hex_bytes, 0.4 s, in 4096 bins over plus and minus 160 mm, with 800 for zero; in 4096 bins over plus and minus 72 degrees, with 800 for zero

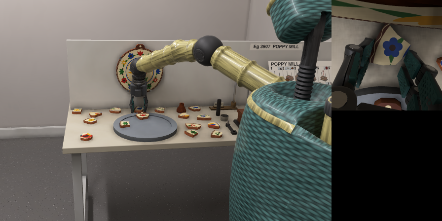R -110 688 1778, 0 99 17, 100 0 -1, 50. Base. Camera 711, 1 36 93, 100 -4 0

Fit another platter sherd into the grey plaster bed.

7C07DC5F37F17FF8609E8800800800
